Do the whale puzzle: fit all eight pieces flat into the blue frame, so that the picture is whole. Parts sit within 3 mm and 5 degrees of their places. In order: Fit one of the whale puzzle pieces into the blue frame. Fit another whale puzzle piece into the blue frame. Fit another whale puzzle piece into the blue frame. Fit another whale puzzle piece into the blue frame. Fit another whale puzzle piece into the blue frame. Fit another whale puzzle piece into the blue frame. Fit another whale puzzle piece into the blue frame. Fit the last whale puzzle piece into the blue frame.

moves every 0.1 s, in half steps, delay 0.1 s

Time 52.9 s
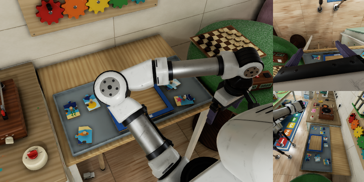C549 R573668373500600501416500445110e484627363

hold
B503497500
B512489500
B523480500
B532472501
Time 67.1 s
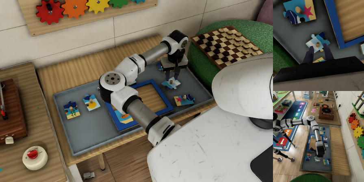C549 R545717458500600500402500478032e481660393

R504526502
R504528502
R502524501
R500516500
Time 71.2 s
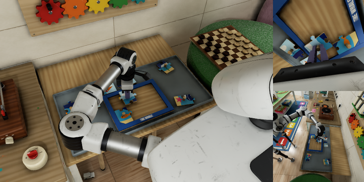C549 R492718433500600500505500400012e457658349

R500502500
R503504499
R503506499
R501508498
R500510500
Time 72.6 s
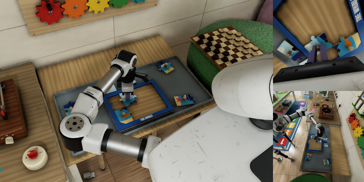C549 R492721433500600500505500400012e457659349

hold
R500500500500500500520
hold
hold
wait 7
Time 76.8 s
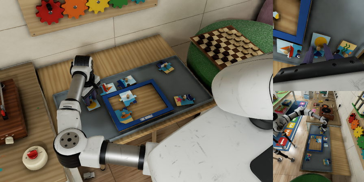C549 R450723428500600500447500415032e455662337

hold
hold
hold
hold
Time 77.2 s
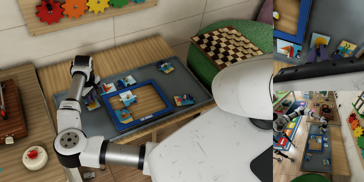C549 R450723428500600500447500415012e455662337

hold
R500486500
R500474500500496500500
R500468500500480500500
R502468501500462500500
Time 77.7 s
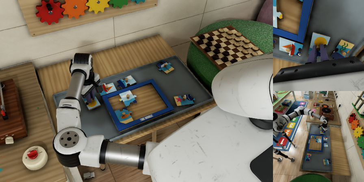C549 R450718428500600500456500410012e455660337

R504470500498442499500
R512472498498424499500
R520478499500416500500e501488498
R524482499500414500500e500490494
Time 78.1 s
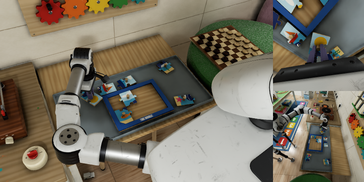C549 R453713428500600500504500400012e455656337

R527486498500414500500e500494500
R529490497498414499500e501490498
R531496498498414499500e501490498
R531498498500414500500
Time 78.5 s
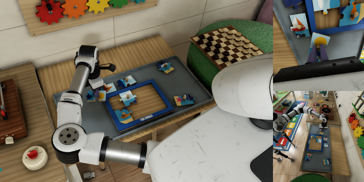C549 R460710428500600500570500428012e455654337

R530498500499414502500
R531500498498414499500
R531500498498414499500
R531500498500414500500
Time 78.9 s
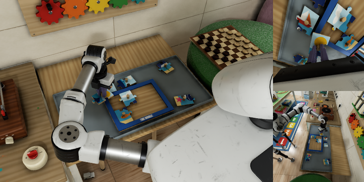C549 R467710427500600500599500485012e455651337

R532500500500414500500
R531500498497414501500
R531502498497414501500
R531504498500414500500
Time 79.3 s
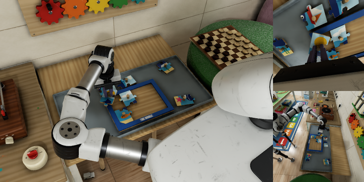C549 R473711427500600500591500541012e456648338

R529508499500420500500e502494505
R526512500500430500500e501500507
R522520500500456500500
R513524499500482500500
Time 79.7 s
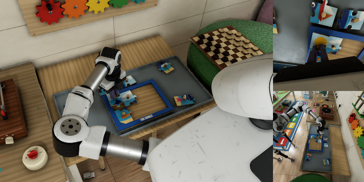C549 R478713427500600500561500580012e456647339

R507522499
R503516499
R500512500
R498508499
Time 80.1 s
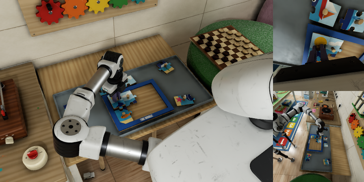C549 R479718427500600500559500581012e456649339

hold
hold
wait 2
R501502498
R503506497
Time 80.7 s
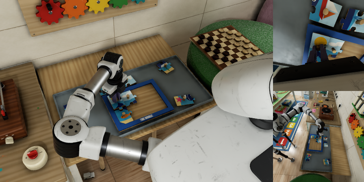C549 R479718426500600500559500581012e456649339

R503508499
R500508500
R500510500
R500510500
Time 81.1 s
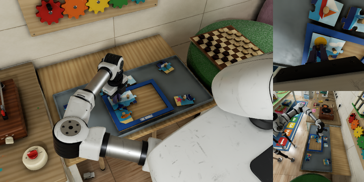C549 R480720426500600500559500581012e456650339

R500510500
R500508500
hold
R500500500
hold
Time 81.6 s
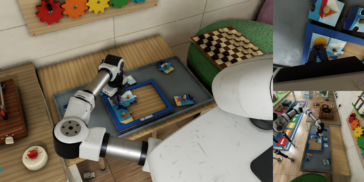C549 R480721426500600501559500581012e456650339

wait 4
R500500500500500500520
hold
hold
hold
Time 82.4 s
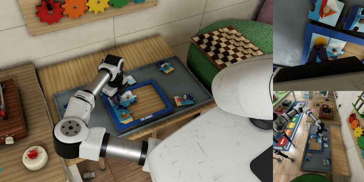C549 R480721426500600501559500581013e456650339

hold
hold
R498492499500508500500
R498472499500524500500
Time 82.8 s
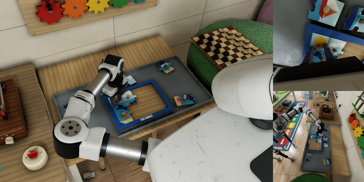C549 R480721426500600500560500580032e456650339

R479460498500542500500
R441466491500558500500
R412480483500566500500
R396494479500566500500
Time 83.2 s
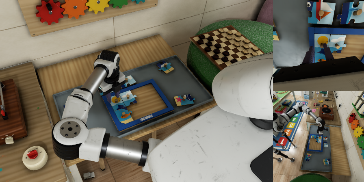C549 R471713425500600500584500555032e456649334

R394502480500568500500
R392504479501568498500
R394504480502568501500
R401504483502570501500
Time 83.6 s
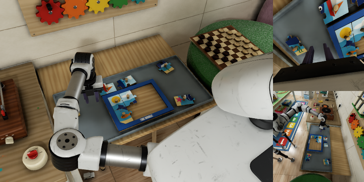C549 R447713420501600500600499507032e455653329

R417506485500566500500
R440510488500558500500
R462510493501544503500
R479510498501524503500
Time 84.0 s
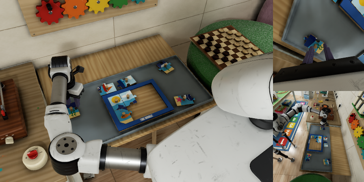C549 R431715417501600500592499461032e455655329

R490508498
R496506498
R498504499
hold
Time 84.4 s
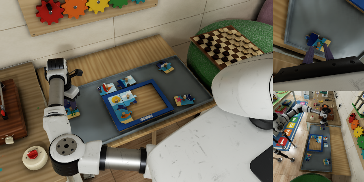C549 R429717416500600500590500456032e455656329

hold
hold
R502514501
R502526501
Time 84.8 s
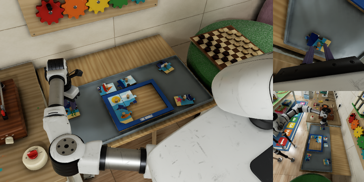C549 R429719416500600500590500456032e455657329

R502526501
R500520500
R501516498
R501510498
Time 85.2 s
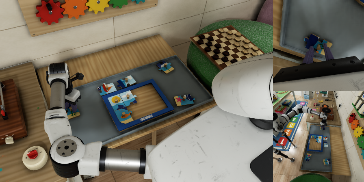C549 R429723416500600500590500456032e454659329

R500504500
hold
R500500500500500500468
hold
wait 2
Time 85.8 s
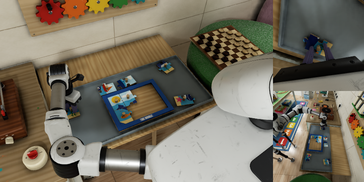C549 R429723416500600500590500456031e454659329

hold
hold
hold
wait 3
R500482500
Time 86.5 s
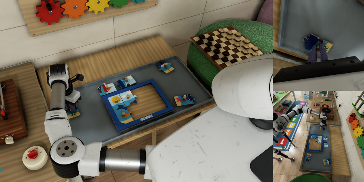C549 R429723416500600500590500456012e454659329

R503460499
R522444498
R546440499
R572458497
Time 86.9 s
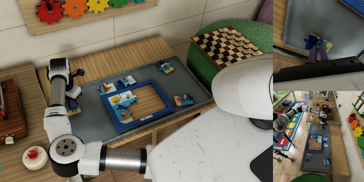C549 R436711416499600500590501456012e455653327

R592482497
R603496497499498497500
R606498496e500500494
R604498495
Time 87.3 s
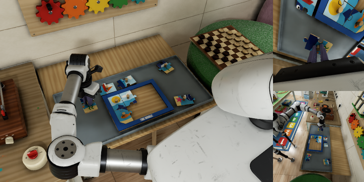C549 R459710415500600500590500456012e455651325

R604500495
R605500498
R605500498
R604500495
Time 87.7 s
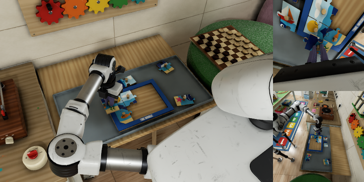C549 R482710415500600500590500457012e456649327

R601500496500498500500
R590508496
R575518496
R546524498
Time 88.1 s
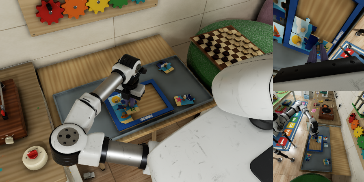C549 R500713414500600500590500457012e456648334

R522526500
R506522500
R502516501
R500510500
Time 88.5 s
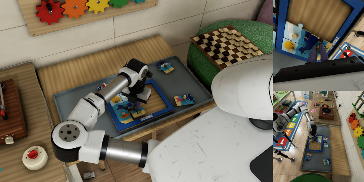C549 R501717414500600500590500457012e456650336

hold
R500502500
hold
hold
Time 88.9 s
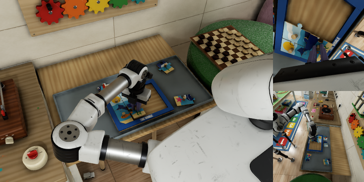C549 R501718414500600500590500457012e456650336

hold
R498500499
R498504499
R498508499
R498508499
R500508500
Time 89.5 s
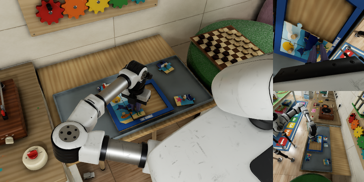C549 R501719414500600500590500457012e455651336

R500508500
R500508500
R500508500
R500508500
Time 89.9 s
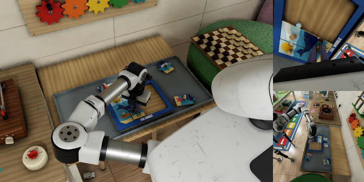C549 R501721414500600500590500457012e455652336

R500508500
R501506498
R500500500
hold
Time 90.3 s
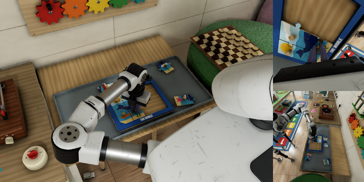C549 R501721414500600500590500457012e455652336

hold
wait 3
R500500500500500500520
hold
hold
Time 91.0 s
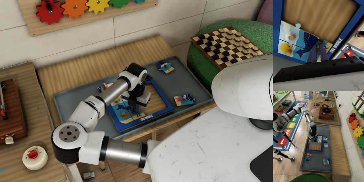C549 R501721414500600500590500457028e455652336

hold
R500496500
R500480500
R502464505500502500500
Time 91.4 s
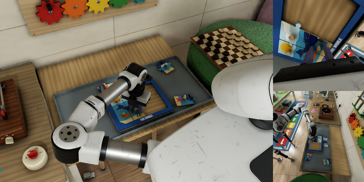C549 R501718414500600500590500457032e455651336

R517464533500504500500
R535472566500506500500
R545486586498506499500
R549496592500506500500
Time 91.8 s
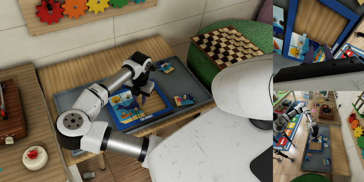C549 R508713426500600500589500454032e458648350

R550502594500506500500
R552504595500506500500
R552502595502506501500
R550502594502504501500
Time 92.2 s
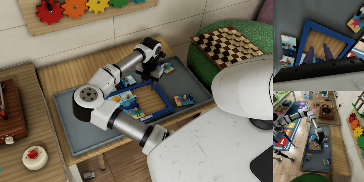C549 R520713450500600499586500450032e467649373

R550502594502504501500
R550504594502506501500
R550504594502506501500
R550502594502506501500
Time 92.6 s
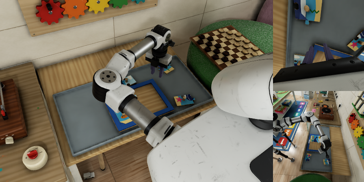C549 R531714470500600499584500446032e481651392

R546504588502506501500
R539508579502506501500
R528510559
R519510538502504501500
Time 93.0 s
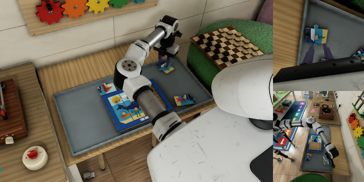C549 R539715485500600499582500443032e496654405

R511510522
R505508513
R501506507
R501506503
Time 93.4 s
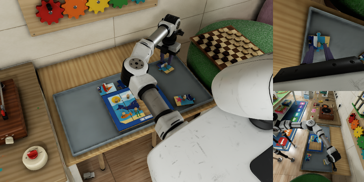C549 R541716488500600500582500443032e500655407

hold
hold
hold
R501512498
R502524496
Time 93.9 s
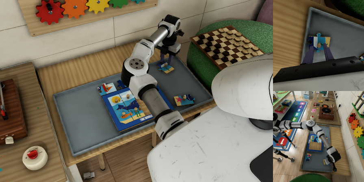C549 R541717488500600500582500443032e499656407

R500528496
R499522497
R500514500
R500508500
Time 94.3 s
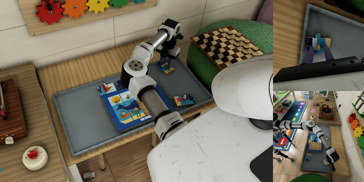C549 R541723487500600500582500442032e499658407

hold
hold
R500500500501500498468
hold
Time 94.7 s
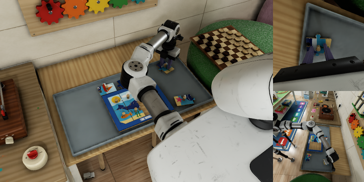C549 R541723487500600500582500442032e499658407

hold
hold
hold
hold
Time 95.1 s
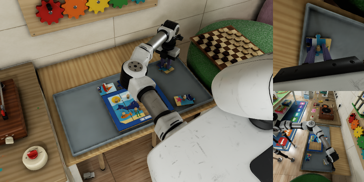C549 R541723487500600501582500442013e498658407

hold
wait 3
R500482500
R499460497
R491444479500504500500
